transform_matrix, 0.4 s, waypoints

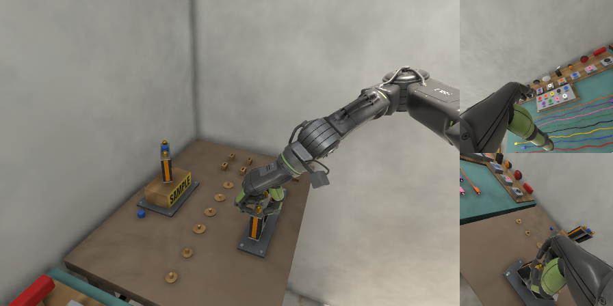R 387 -318 110, 0 0 -100, 99 11 0, 10, tips 18 29 106, 18 65 108, 7 43 73, -10 40 65, -21 39 59. L 512 320 382, 0 0 -100, -100 0 0, 96, tips 15 12 123, 21 -106 124, 4 -106 125, -13 -107 122, -28 -104 102. Base. Camera 401 137 547, 11 -85 -52, -99 -14 3
right matrix: -0.106 0.994 0.000 0.387 0.994 0.106 0.002 -0.318 0.002 0.000 -1.000 0.110; gripper: 0.010; thumb: 0.018 0.029 0.106; index: 0.018 0.065 0.108; middle: 0.007 0.043 0.073; ring: -0.010 0.040 0.065; little: -0.021 0.039 0.059
left matrix: 0.001 -1.000 -0.002 0.512 -1.000 -0.001 -0.001 0.320 0.001 0.002 -1.000 0.382; gripper: 0.096; thumb: 0.015 0.012 0.123; index: 0.021 -0.106 0.124; middle: 0.004 -0.106 0.125; ring: -0.013 -0.107 0.122; little: -0.028 -0.104 0.102
base: 0.000 0.000 0.000

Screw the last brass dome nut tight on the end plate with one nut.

right matrix: -0.107 0.994 0.000 0.379 0.994 0.107 0.002 -0.337 0.002 0.000 -1.000 0.110; gripper: 0.011; thumb: 0.017 0.029 0.107; index: 0.017 0.065 0.108; middle: 0.007 0.043 0.074
left matrix: 0.000 -1.000 -0.001 0.511 -1.000 0.000 -0.002 0.321 0.002 0.001 -1.000 0.382
